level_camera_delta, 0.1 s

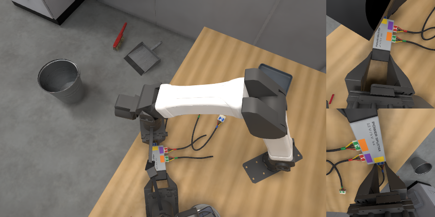R -33 708 190, -3 100 5, -99 -2 -11, 21. L -13 710 82, -6 78 62, 100 1 9, 44. Camera 729, 0 91 41, 100 0 0

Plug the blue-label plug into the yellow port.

R500500498500500500517 L500500500500500500490
